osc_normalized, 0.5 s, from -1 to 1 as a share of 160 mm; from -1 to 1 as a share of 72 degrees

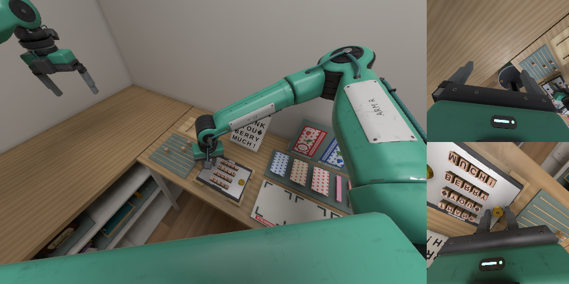R 453 -27 41, 1 0 -100, -9 100 0, 32. L 644 413 298, 0 0 -100, 0 -100 0, 110. Camera 133 -8 560, 64 -8 -76, -12 -99 0

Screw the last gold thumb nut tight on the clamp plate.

[-0.002, 0.000, 0.001, -0.006, 0.006, 0.830, 0.41, 0.000, 0.000, 0.000, 0.000, 0.000, 0.000, -1.00]
